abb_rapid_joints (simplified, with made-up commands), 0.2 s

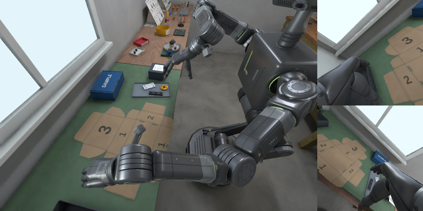R joints 117 9 -89 103 -104 92 -86, 432 64 1077, 0 0 -100, 100 0 0, 96, tips 15 -12 123, 21 106 124, 4 106 125, -13 107 122, -28 104 102. L joints 68 43 -15 57 47 -80 -16, 634 505 991, 6 2 -100, -100 5 -5, 96, tips 15 12 123, 21 -106 124, 4 -106 125, -13 -107 122, -28 -104 102. Torso joints 262. Base. Camera 457 626 1489, 8 -66 -74, -99 -12 0
T_ROB_R: MoveAbsJ [116.9,9.3,-89.0,103.3,-103.5,92.0,-86.4], v10, fine, tool0;
T_ROB_R: g_MoveTo 96.0;
T_ROB_R: Set_thumb [15.0,-12.0,123.1];
T_ROB_R: Set_index [21.1,105.6,124.2];
T_ROB_R: Set_middle [4.0,106.3,125.3];
T_ROB_R: Set_ring [-12.5,106.7,121.6];
T_ROB_R: Set_little [-28.1,104.3,102.2];
T_ROB_L: MoveAbsJ [67.7,43.1,-15.5,56.9,47.3,-79.8,-15.7], v10, fine, tool0;
T_ROB_L: g_MoveTo 96.0;
T_ROB_L: Set_thumb [15.0,12.0,123.1];
T_ROB_L: Set_index [21.1,-105.7,124.2];
T_ROB_L: Set_middle [4.0,-106.2,125.3];
T_ROB_L: Set_ring [-12.6,-106.9,121.5];
T_ROB_L: Set_little [-28.2,-104.4,102.2];
Set_torso [262.3];
Set_base [0.0,0.0,0.0];

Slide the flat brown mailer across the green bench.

T_ROB_R: MoveAbsJ [116.9,9.2,-89.0,103.3,-103.6,92.0,-86.3], v10, fine, tool0;
T_ROB_L: MoveAbsJ [69.2,37.6,-14.6,50.6,43.8,-81.5,-20.4], v200, fine, tool0;
Set_base [0.0,-0.1,0.0];
